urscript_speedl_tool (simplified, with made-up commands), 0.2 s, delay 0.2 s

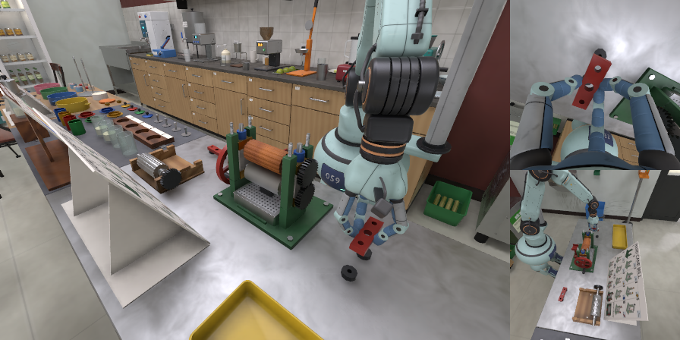R 193 326 320, 2 100 -4, -66 5 75, 19, tips 0 -29 147, 15 7 144, 0 7 145. Base. Camera 424, -1 52 85, 100 1 0

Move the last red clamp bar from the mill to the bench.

speedl(in_tool([-0.003, 0.002, 0.086, 0.04, 0.03, 0.03]), a=5)
rq_move(247)
set_thumb([0.000, 0.000, 0.000])
set_index([0.000, 0.000, 0.000])
set_middle([0.000, 0.000, 0.000])
set_base([0.000, 0.000, 0.00])
